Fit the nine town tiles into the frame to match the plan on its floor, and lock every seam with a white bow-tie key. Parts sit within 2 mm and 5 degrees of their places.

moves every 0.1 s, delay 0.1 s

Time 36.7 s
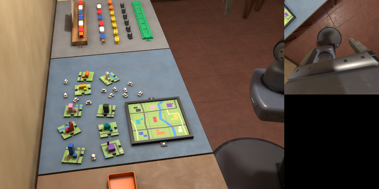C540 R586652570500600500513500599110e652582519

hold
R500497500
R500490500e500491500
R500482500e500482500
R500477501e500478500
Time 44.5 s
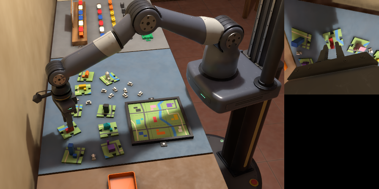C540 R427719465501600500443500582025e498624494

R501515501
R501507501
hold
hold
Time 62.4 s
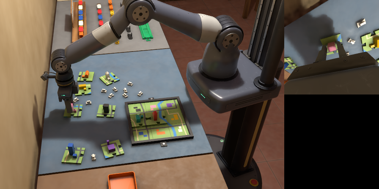C540 R423725494500600500496500600034e494622508

hold
hold
R501499500
hold
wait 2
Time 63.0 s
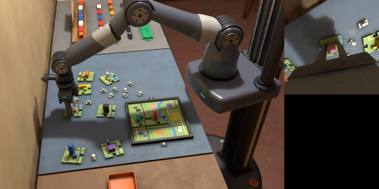C540 R423727494500600500496500600034e494623508

R501499501500500500465
hold
hold
hold
hold
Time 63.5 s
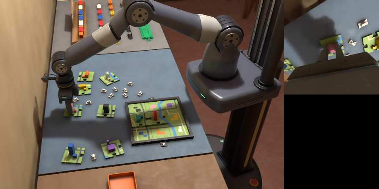C540 R423727494500600500496500600023e494623508

hold
R502494500
R503484500500501500500
R512476501500506500500
R525473503500512500500
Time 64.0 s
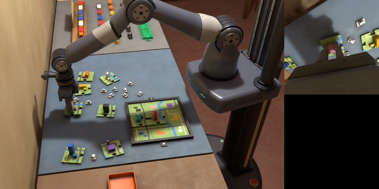C540 R424723494500600500498500600023e494621508

R538476503500518500500
R548481504500523499500
R555486504500527499500
R556491505500527500500
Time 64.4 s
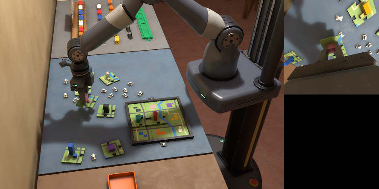C540 R442713495500600500528500596023e504603509

R557496505500527500500
R558500505500528499500
R558503504500528499500
R556506504500527499500
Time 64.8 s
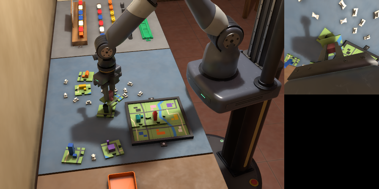C540 R467712497500600500565500576023e517589510

R557509505500528499500
R557511505500528500500
R555512505500527500500
R552512505500526499500
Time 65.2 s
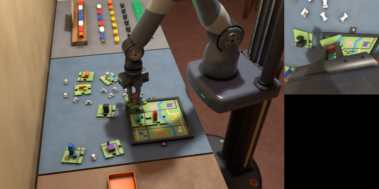C540 R491717499500600500590500543023e526582510

R543511504499521499500
R528509503500513500500
R514506502500507500500
R506503500
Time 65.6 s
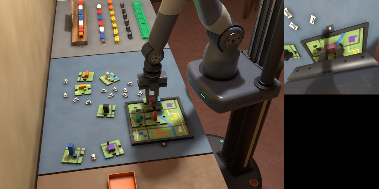C540 R507721501500600500598500518023e528581508

hold
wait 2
R500500501
R500501501
R500502500
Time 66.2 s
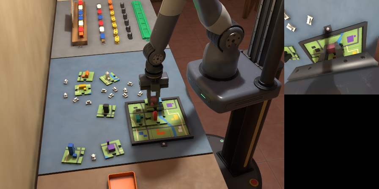C540 R508722501500600500599500516023e528581508

R500504500
R500504500
R501504500
R501504500
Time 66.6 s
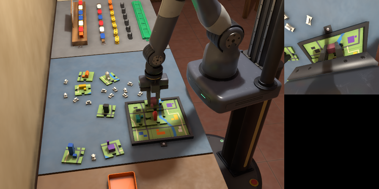C540 R508724501500600500599500517023e526583507

R501503500
R500502501
hold
hold
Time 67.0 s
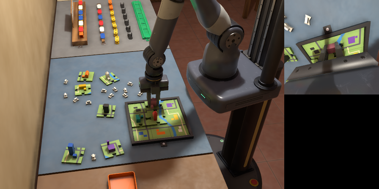C540 R508725500500600500599500517023e525584507

R500500500500500500510
hold
hold
hold
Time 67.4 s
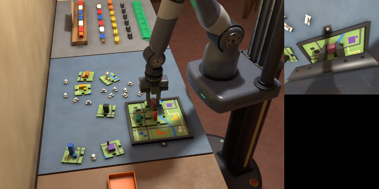C540 R508725500500600500599500517028e525584507

R501498501
R501491501
R500482501
R499478502500499500500
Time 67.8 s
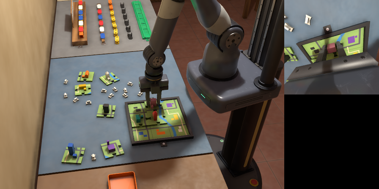C540 R508724500500600500599500517033e526583507

R496478504500497500500
R485483511500492500500
R473488520500486500511
R461492528500479500500
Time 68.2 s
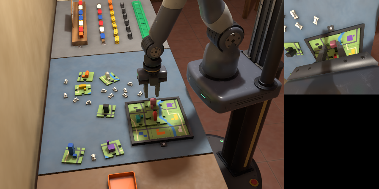C540 R505715503500600500597500523033e534577512

R453495533500475500500
R452498535500474500500
R452499535500473501500
R451500536501473501500
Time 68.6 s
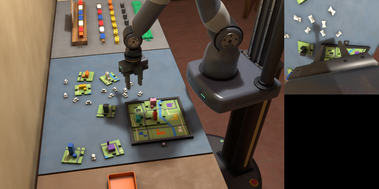C540 R486712516501600499584500555044e527580520

R450502536501473501500
R451503535500473500500
R451504536500473500500
R451506536501473501500
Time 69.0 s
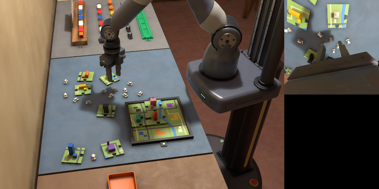C540 R464713531501600499555500583044e516588529

R452507535501473501500
R454509532500474501500
R458511530500476501500
R470511522500483501500
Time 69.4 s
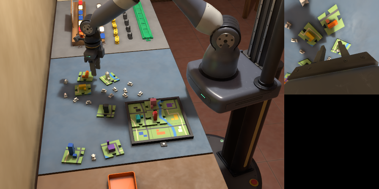C540 R445716545501600500523500597044e505602537

R483509513500490501500
R493504505
hold
hold
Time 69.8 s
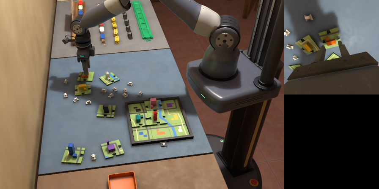C540 R433720553501600499500501600044e499611540

R501499500
hold
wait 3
R501499499
hold
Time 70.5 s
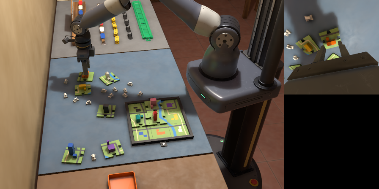C540 R433720553500600500500500600044e499611540

hold
hold
R501503500
R502508500
R502511500500501500500
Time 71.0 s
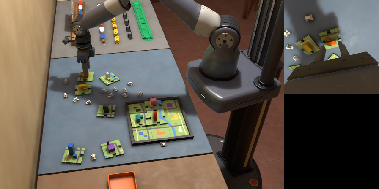C540 R433722553500600500500500600044e499611540

R501512501
R501510501
R501506500
hold
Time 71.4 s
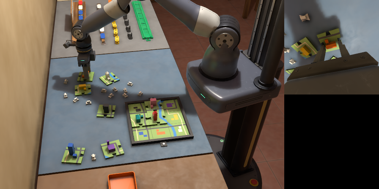C540 R433726553500600500501500600044e497614541

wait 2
R501500500500500500460
R501500500500500500460
R501499500500500500460
R501499500500500500467
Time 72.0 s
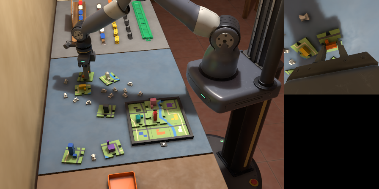C540 R433727553500600500501500600033e497614541

hold
hold
R501494499
R503486498500501500500
R509479491500504500500
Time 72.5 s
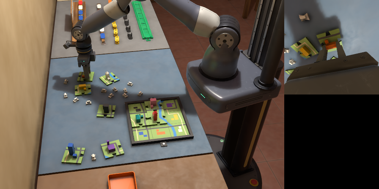C540 R433726553500600500501500600030e497614541

R519475480500509500500
R529473467500514500500
R537473458500518500500
R541476454500520500500
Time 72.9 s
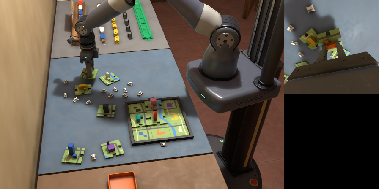C540 R441716545500600500514500599030e504602536

R543481453500520499500
R543485452500520499500
R542488452499521500500
R542490453499521500500
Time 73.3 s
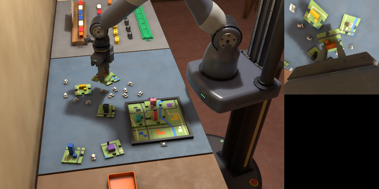C540 R459708524500600501543499590030e517588524

R543492452499521499500
R542494452500520499500
R542495452500520499500
R542496452499521500500
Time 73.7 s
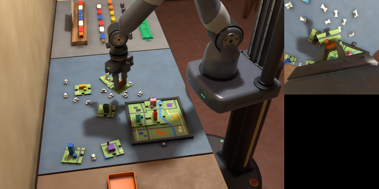C540 R477704503500600501569500572030e529580514

R542498453499521500500
R541500453499520499500
R542501452499521499500
R541503453500521500500
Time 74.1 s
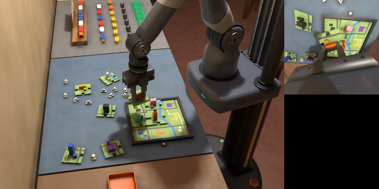C540 R496704483500600500588500548030e539576505

R538506456500519500500
R531512464499515499500
R521517476499510499500
R510521488499506500500
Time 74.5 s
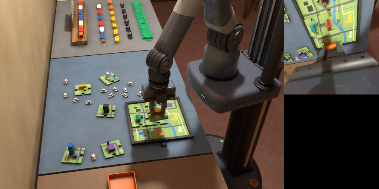C540 R512707464500600501598500522030e545576495

R503524496
R500525500
R500523501
R500517501500500500500
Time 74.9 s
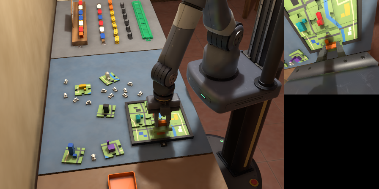C540 R515717461500600500599500516030e540582487

R500507500
hold
hold
hold
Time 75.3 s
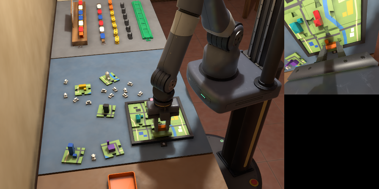C540 R515722461500600500599500516030e538585484

hold
hold
R499499502
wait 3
R500501501
R500502502
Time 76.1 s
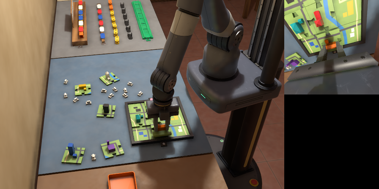C540 R515721461500600500599500516030e538585485

R500503502
R500503501
R500504501
R500504501
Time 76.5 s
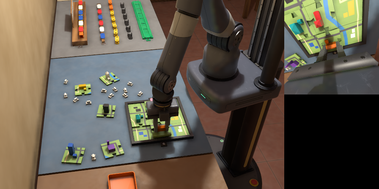C540 R515723461500600500599500516030e537586484

R500503502
R500503501
R501502501
hold
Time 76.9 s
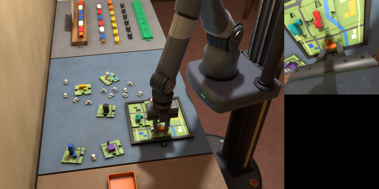C540 R514725461500600500599500516030e536587483

hold
hold
R500499501500500500510
hold
